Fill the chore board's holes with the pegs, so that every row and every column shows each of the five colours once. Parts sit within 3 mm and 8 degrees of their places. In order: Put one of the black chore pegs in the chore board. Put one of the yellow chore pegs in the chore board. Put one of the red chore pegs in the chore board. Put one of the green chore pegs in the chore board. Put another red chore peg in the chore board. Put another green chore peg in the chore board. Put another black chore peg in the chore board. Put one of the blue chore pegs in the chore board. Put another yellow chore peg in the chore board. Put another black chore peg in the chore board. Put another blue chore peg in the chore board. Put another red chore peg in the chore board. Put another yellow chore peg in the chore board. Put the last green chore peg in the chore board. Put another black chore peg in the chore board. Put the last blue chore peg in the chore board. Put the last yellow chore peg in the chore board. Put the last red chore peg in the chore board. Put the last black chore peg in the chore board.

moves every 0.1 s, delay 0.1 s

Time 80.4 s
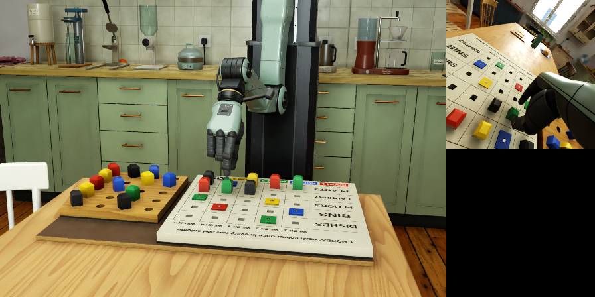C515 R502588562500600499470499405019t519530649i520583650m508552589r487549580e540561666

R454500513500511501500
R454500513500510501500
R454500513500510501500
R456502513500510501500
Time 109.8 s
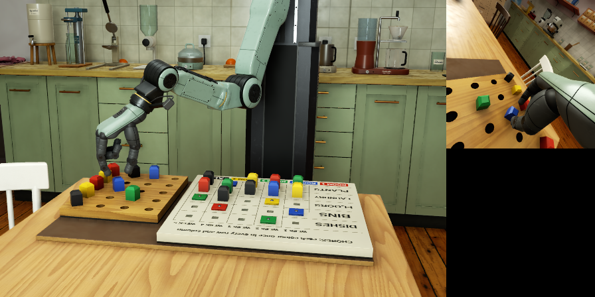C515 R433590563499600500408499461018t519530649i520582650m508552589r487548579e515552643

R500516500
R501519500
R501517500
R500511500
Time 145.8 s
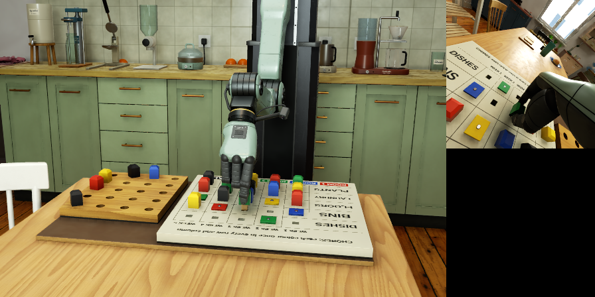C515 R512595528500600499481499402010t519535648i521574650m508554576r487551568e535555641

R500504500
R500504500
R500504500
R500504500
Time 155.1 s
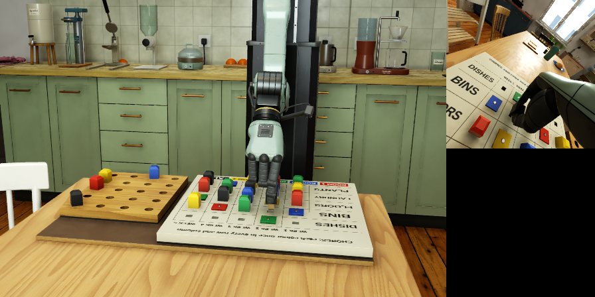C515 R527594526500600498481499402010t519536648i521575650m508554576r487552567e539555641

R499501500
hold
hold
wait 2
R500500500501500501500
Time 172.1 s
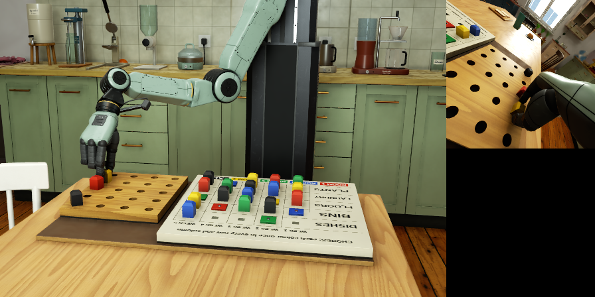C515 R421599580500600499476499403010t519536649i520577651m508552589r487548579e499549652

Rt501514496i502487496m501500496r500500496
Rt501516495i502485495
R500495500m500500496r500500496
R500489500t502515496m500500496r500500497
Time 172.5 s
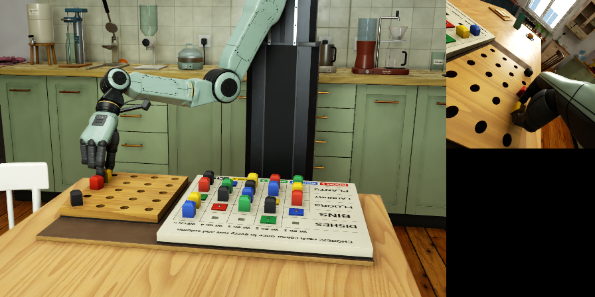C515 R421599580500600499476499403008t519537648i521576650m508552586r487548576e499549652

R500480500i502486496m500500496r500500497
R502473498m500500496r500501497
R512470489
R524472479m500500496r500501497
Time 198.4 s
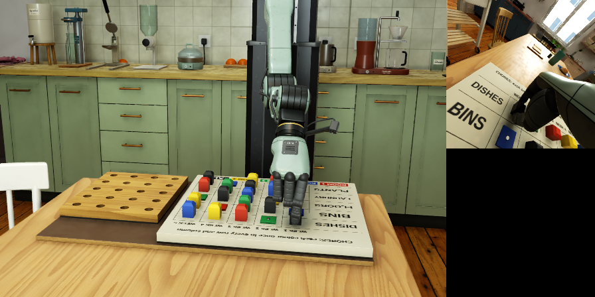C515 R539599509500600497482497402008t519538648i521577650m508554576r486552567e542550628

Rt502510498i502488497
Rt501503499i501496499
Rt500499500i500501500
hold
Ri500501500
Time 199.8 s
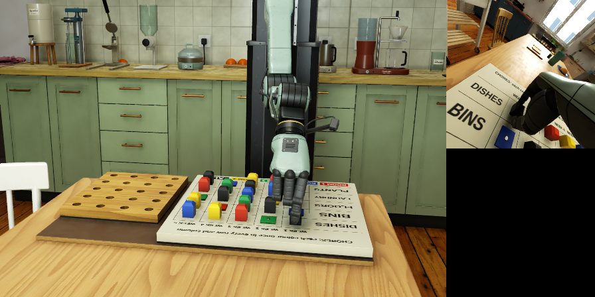C515 R539597509500600497482497402018t519531649i520583650m508553583r487548577e542550628

R500459505m500500506
R500455515m500501503
R501457527
R501463534
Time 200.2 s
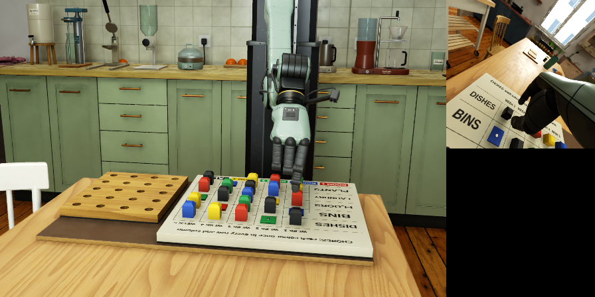C515 R539579514500600496482496402018t519531649i520583650m508552589r487549580e542550628

R501470536
R501479530
R500488520
R500495510
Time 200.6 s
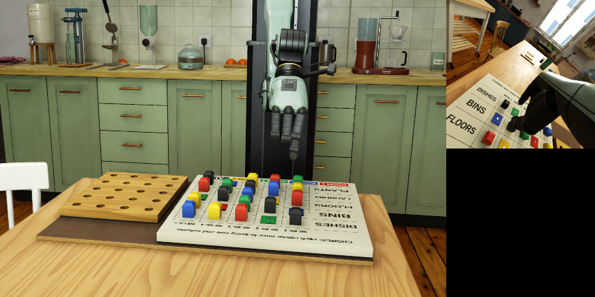C515 R540567528500600495482496402018t519531649i520583650m508552589r487549580e543553635

hold
hold
hold
hold
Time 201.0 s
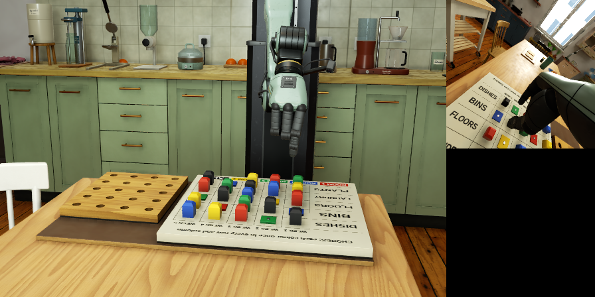C515 R540567530500600497482497402018t519531649i520583650m508552589r487549580e543554636

hold
hold
hold
hold
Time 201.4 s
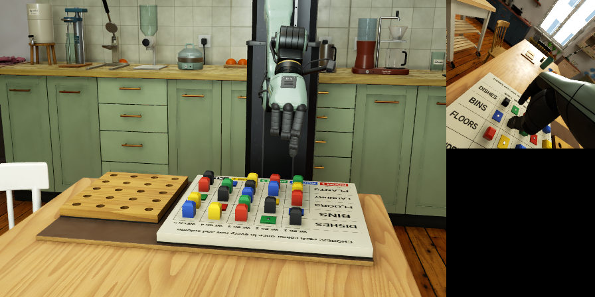C515 R540567530500600497482497402018t519531649i520583650m508552589r487549580e543554636

hold
hold
hold
hold
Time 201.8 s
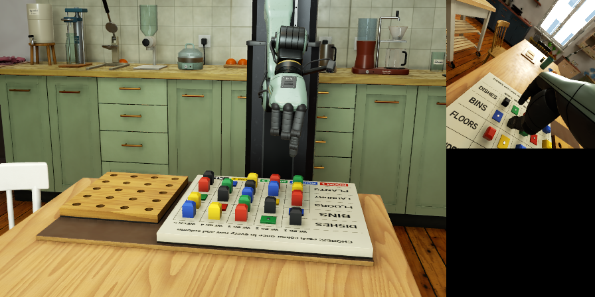C515 R540567530500600497482497402018t519531649i520583650m508552589r487549580e543554636

done
